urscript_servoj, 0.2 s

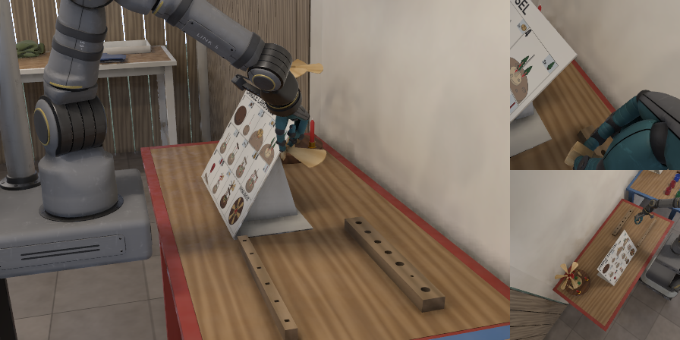R joints 64 16 53 117 37 40 -63, 456 16 249, -14 26 -96, 88 47 0, 0, tips 13 31 103, 14 49 104, 5 37 53. Torso joints 594. Base. Camera 137 -1043 594, 22 92 -34, 97 -24 -2
servoj([1.1229, 0.2828, 0.9270, 2.0421, 0.6423, 0.6987, -1.0956])
rq_move(255)
set_thumb([0.013, 0.031, 0.103])
set_index([0.014, 0.049, 0.104])
set_middle([0.005, 0.037, 0.053])
set_torso([0.594])
set_base([0.000, 0.000, 0.0000])

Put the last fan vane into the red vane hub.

servoj([1.1211, 0.1279, 0.9483, 2.0770, 0.7457, 0.6435, -0.9304])
set_thumb([0.014, 0.036, 0.102])
set_index([0.014, 0.044, 0.103])
